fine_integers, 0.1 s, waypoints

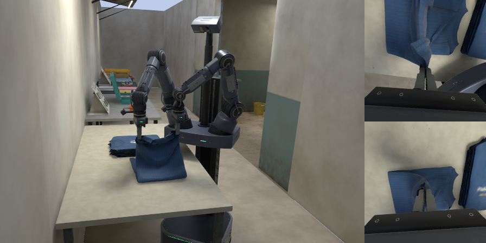R 469 -226 203, -4 -3 -100, -76 -65 5, 5. L 328 -56 217, -4 -3 -100, -76 -65 5, 3. Base. Camera 1817 545 706, -90 -35 -26, -37 93 4
46910,-22632,20308,28096,-12980,-312,456,32843,-5607,21667,28076,-12976,-340,292,0,0,0

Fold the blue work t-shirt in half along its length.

47305,-22398,20303,28108,-12986,-301,0,33230,-5372,21686,28079,-12977,-338,0,-266,-144,0
